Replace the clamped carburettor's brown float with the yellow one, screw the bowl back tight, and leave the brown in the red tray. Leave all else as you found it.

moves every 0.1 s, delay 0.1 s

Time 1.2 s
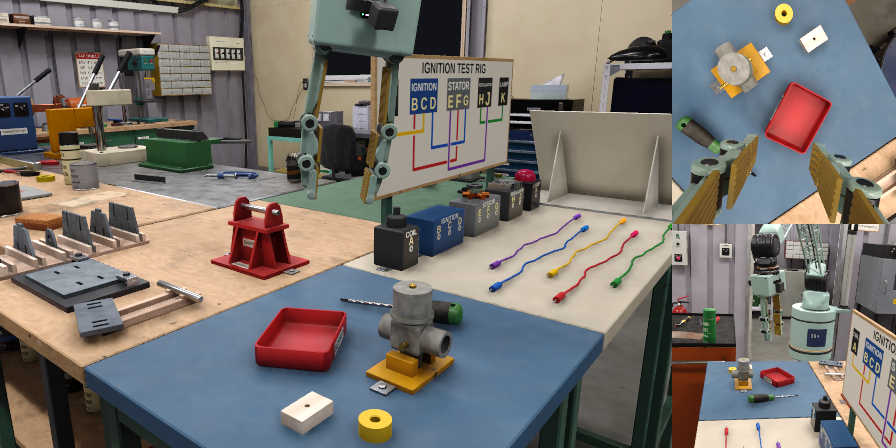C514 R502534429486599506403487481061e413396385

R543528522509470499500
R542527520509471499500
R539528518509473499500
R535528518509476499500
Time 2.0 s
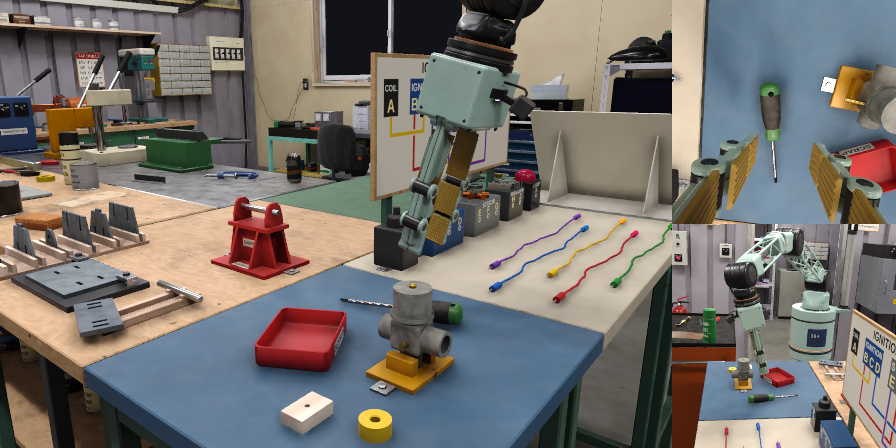C514 R532555443477597512442496419062e442446393

R513529507504492499500
R505519503
R502508501
R501503500501500499500
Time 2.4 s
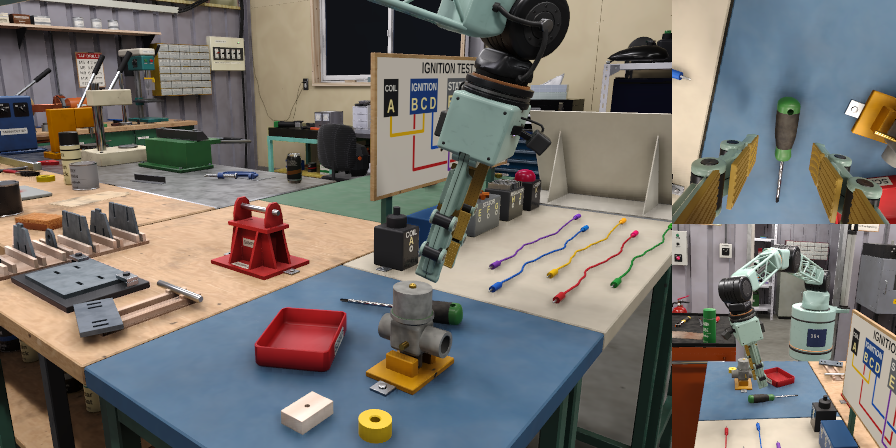C514 R537566446475596513451499413062e448464395

hold
hold
R496511498
R493522496500499500500
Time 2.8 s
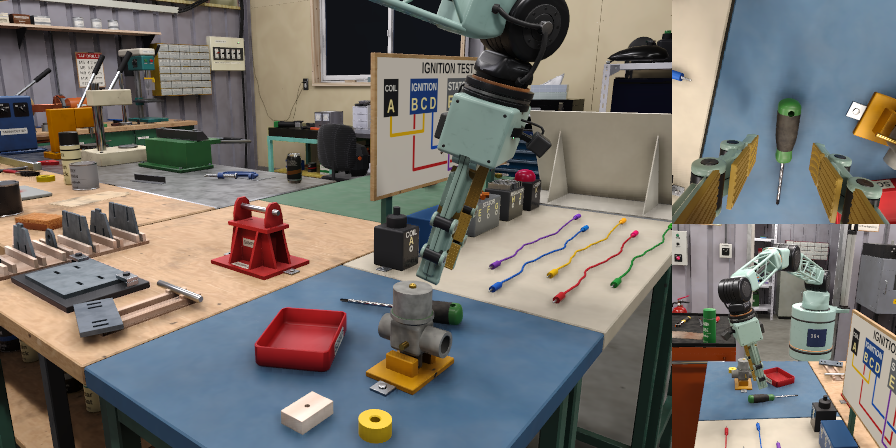C514 R537566445476596514451500413061e448463394

R494531496
R499531498
R500525500
R500516500
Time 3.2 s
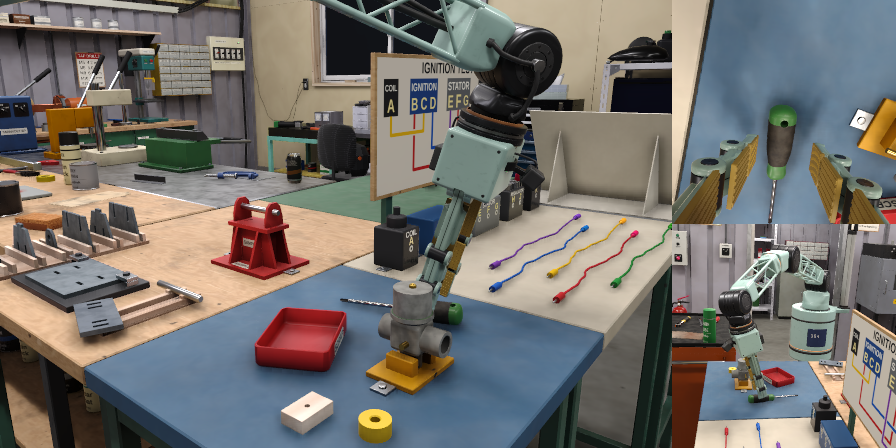C514 R535578444475596514452500412062e448464394

R500506500
R501502500
hold
R500500500500500499460
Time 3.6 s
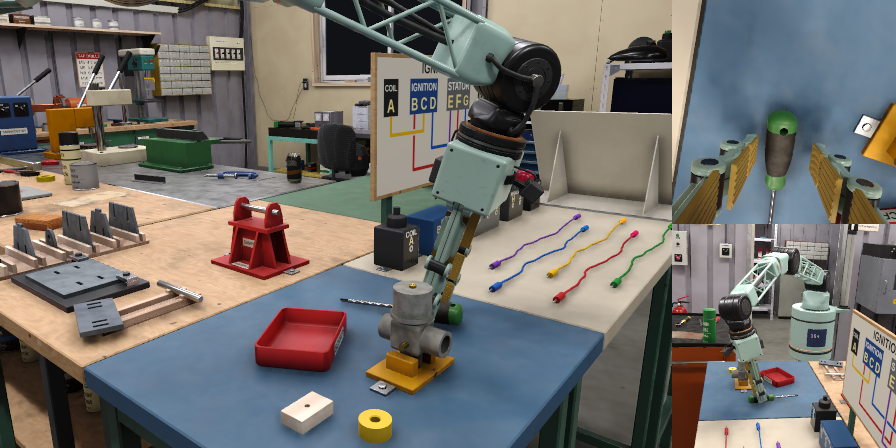C514 R535580444475596514452500412062e449466394

R500500500500500499460
R500499500500500500460
R500500500500500500460
R500500500500500500460
